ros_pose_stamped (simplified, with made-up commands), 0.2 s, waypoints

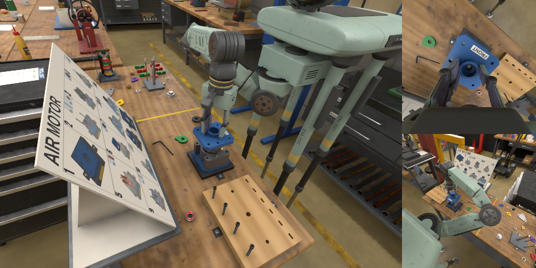R 521 88 130, 0 0 -100, -54 84 0, 41. Base. Camera 812 504 524, -39 -66 -64, -89 46 7
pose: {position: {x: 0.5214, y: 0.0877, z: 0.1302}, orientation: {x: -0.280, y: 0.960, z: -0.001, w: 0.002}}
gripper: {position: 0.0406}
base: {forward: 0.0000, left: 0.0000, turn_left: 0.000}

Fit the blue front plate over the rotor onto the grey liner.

pose: {position: {x: 0.5210, y: 0.0878, z: 0.1293}, orientation: {x: -0.280, y: 0.960, z: -0.001, w: 0.002}}
gripper: {position: 0.0310}
base: {forward: 0.0000, left: -0.0001, turn_left: 0.000}
